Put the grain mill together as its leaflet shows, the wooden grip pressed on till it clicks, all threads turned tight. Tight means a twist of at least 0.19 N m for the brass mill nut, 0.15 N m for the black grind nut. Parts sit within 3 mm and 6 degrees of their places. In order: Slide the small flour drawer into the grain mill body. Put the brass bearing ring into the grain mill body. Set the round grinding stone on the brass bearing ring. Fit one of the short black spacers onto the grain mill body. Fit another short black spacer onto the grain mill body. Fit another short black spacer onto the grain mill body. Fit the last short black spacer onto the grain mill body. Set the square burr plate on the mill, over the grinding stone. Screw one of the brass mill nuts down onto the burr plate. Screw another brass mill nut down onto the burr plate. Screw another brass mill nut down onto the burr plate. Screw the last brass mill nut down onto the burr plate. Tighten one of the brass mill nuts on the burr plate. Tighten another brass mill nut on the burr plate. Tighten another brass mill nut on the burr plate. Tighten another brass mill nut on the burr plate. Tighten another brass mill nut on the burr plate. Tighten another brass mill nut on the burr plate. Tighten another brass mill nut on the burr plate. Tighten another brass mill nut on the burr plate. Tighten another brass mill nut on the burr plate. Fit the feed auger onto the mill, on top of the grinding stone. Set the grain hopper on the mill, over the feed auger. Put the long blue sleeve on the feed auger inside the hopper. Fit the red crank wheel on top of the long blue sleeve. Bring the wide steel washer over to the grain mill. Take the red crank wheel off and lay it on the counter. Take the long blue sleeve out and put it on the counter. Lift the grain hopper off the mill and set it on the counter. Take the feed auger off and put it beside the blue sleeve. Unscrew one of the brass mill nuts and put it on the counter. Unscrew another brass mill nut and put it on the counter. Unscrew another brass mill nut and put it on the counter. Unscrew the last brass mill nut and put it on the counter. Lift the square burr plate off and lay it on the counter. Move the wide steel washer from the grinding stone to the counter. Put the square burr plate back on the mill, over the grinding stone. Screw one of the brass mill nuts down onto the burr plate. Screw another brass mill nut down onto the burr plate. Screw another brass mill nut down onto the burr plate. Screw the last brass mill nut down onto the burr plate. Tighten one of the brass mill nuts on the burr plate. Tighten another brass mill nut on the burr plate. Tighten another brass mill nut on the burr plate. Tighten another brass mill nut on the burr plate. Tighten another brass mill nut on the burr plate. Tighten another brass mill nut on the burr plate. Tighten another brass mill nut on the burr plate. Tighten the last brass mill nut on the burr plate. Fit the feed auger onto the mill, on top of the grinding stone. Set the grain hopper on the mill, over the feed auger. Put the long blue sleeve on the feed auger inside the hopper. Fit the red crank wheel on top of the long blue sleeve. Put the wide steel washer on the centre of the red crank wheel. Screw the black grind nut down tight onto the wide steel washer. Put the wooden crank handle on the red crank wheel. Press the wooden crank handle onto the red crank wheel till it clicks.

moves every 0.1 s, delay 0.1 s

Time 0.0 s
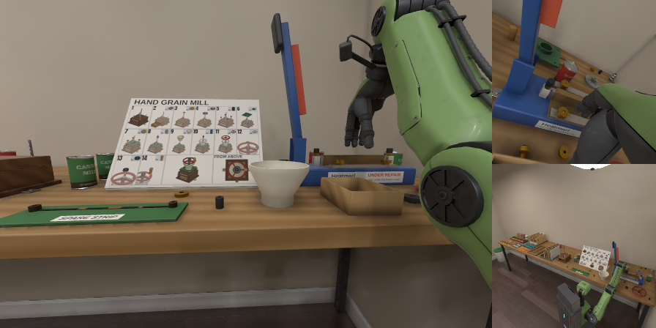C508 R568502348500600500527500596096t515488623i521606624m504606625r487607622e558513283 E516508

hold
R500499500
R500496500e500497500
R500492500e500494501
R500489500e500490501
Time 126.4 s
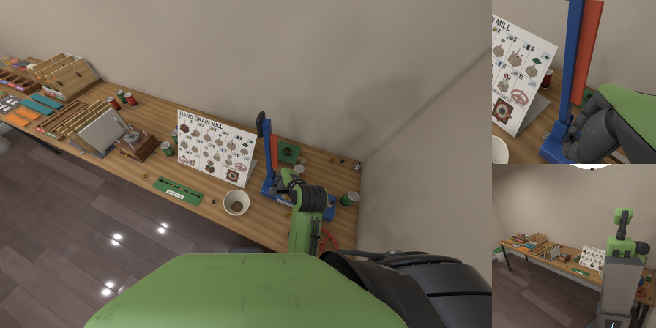C558 R531644314474596506522500598003t516534624i516560625m506544566r490542559e537634224 E500558

B500500572
B500500577
B500500580
B500500583
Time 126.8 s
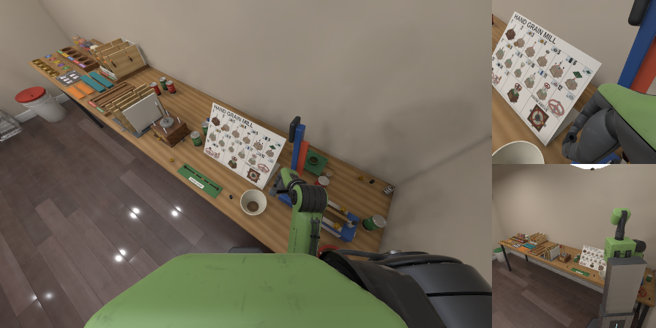C558 R531644314474596505522500598003t516534624i516560625m506544566r490542559e537634225 E500558

B500500585
B500500586
B500500585
B500500584
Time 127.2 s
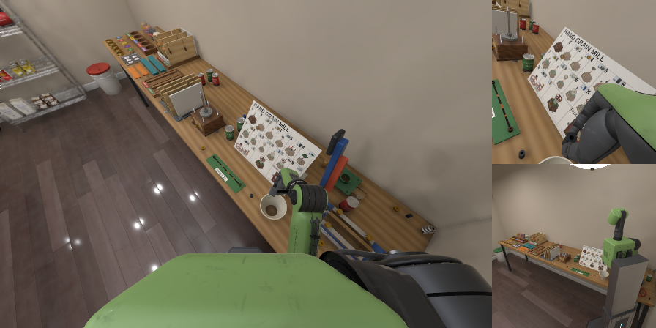C558 R531644314474596505522500598003t516534624i516560625m506544566r490542559e537634223 E500558

B501500582
B501500579
B500500574
B500500569
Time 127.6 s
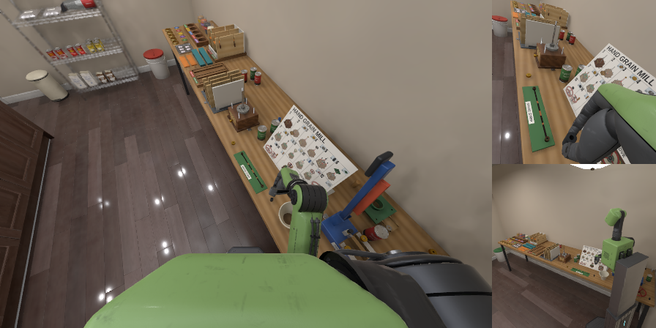C558 R531644314474596505522500598003t516534624i516560625m506544566r490542559e537634224 E500558

B500500564
B500500558
B500500550
B500500542
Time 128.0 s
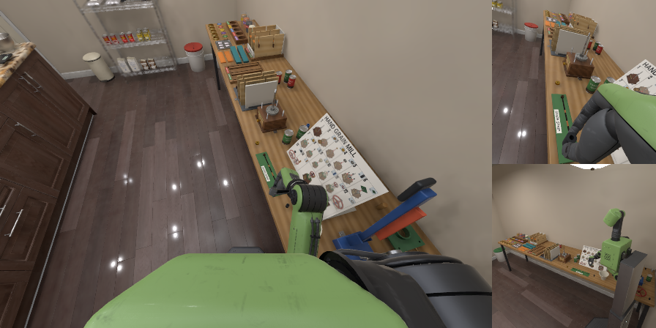C558 R531644314474596505522500598003t516534624i516560625m506544566r490542559e537634224 E500558

B500500534
B500500525
B500500517
R501499500
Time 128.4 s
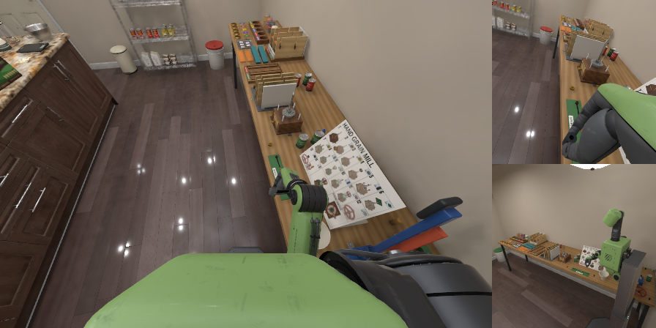C558 R531644314474596505522500598003t516534624i516560625m506544566r490542559e537634224 E500558

B505500501
B516500496
R500501501 B530500493
B543499490
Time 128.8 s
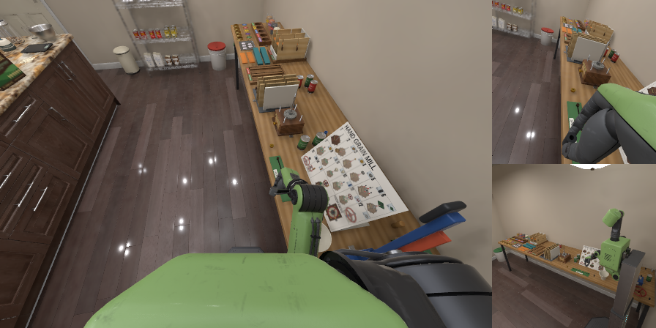C558 R532643315474596506522500597003t516534624i516560625m506544566r490542559e537634227 E500558

B553499488
B560499488
B563499488
B564499487
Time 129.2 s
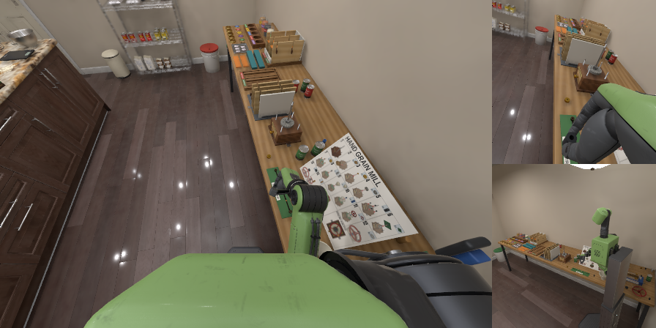C558 R532644314474596506522500597003t516534624i516560625m506544566r490542559e537634221 E500558

B563499487
B558499489
B549500490
B538500493
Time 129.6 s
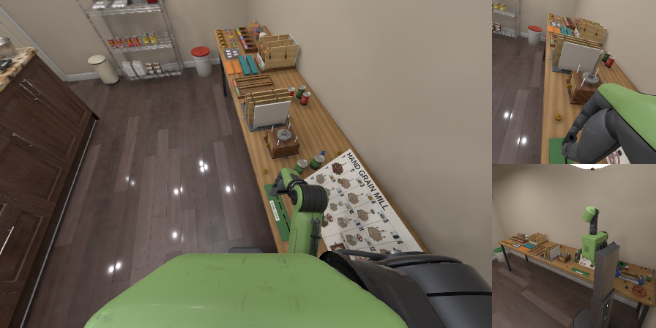C558 R532644314474597505522501597003t516534624i516560625m506544566r490542559e537634223 E500558

B526500494
B512500496
hold
hold
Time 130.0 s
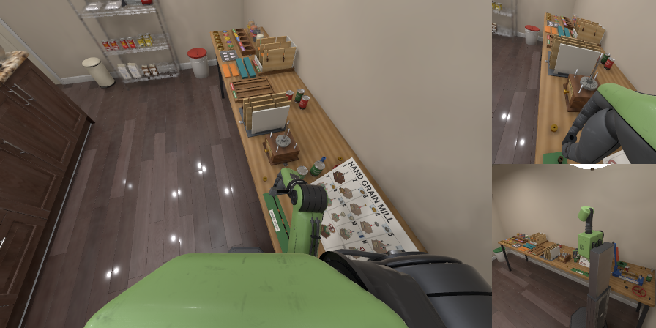C558 R532644314474597505522501597003t516534624i516560625m506544566r490542559e537634223 E500558

R502506513500501500500 B500500500
R504514532499502499500
R507519545498502499500
R510519548499503499500
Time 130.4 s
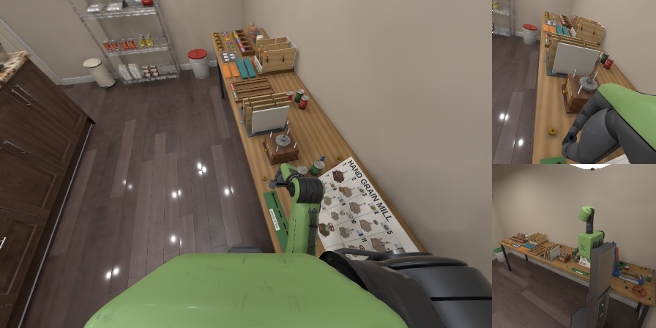C558 R533647323475597505524501597003t516534624i516560625m506544566r490542559e539635230 E500558

R513517547499504499500t500505499i500494498m500500501
R515515546499505499500t500507498i500493498m500501500r500500499
R517513546500506499500t501508498i501492498m500501499r500501498
R520512548500506499500t501509497i501491497m500501498
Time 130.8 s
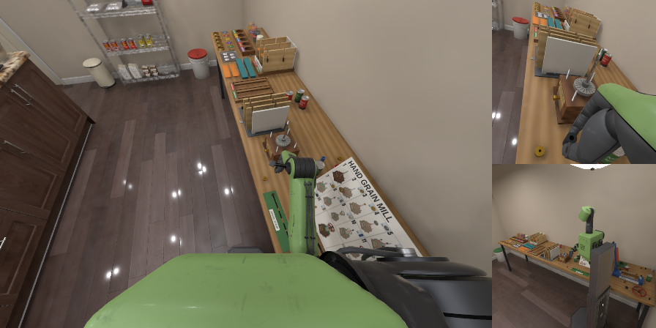C558 R539655345477597504531503595003t515534624i516560625m506545565r490542558e546635251 E500558

R523509548500506499500t502510497i502489496m500500498r500501498
R526506546500507499500t501510497
R528504543500508499500m500500499
R530502542500508499500t501511497
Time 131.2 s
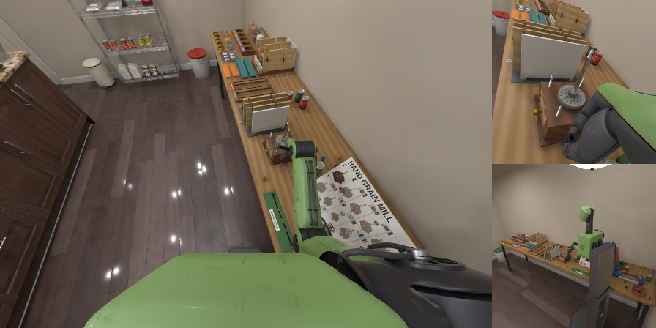C558 R547658362478597506539503592003t516534624i516559625m506545564r490543556e551631263 E500558

R533499541501509499500
R535497540501509500500
R536495536501509500500
R534496531501509500500
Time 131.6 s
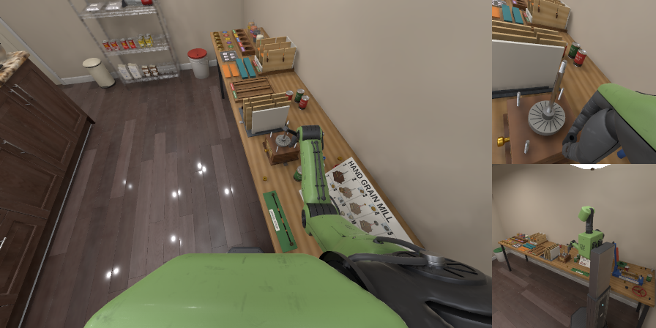C558 R560658380480598508550503586003t516534624i516559625m506545563r490543556e557624279 E500558

R525504521501506500500
R514512510
R506511503
Rt501507498i501493498
